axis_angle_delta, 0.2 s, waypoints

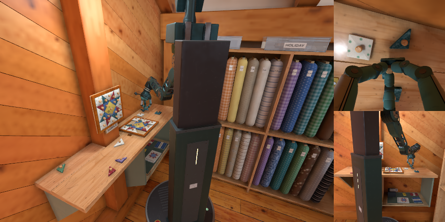R 571 148 63, 19 2 -98, 54 -84 9, 8, tips 0 -12 151, 11 6 151, -11 6 151. Base. Camera -746 324 635, 87 -25 -42, -27 -96 1

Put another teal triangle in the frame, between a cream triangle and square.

position: 0.4 0.8 0.1; rotation: -0.09 -0.62 0.78 9.6; gripper: 0.0; thumb: 0.0 0.7 -0.4; index: -1.0 -0.6 -0.6; middle: 1.1 -0.6 -0.6
base: 0.0 0.0 0.0
